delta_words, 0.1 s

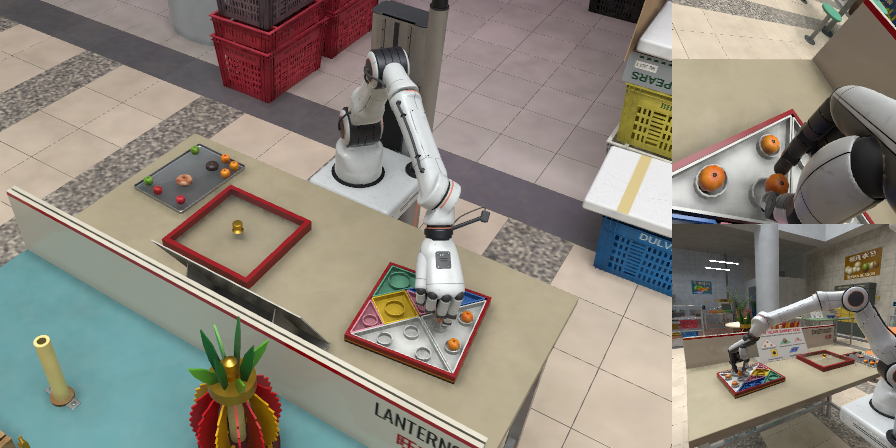R 285 1284 1151, 0 100 0, 4 0 -100, 12, tips 21 42 177, 22 86 179, 10 64 89, -14 61 79, -31 60 72. Base. Camera 1348, 2 66 75, 100 -2 0

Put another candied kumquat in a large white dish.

R left 1 down 11 away 1 tipaway 0 close 12t501506499i501495498m499499504r500499503l501499503 B500500500
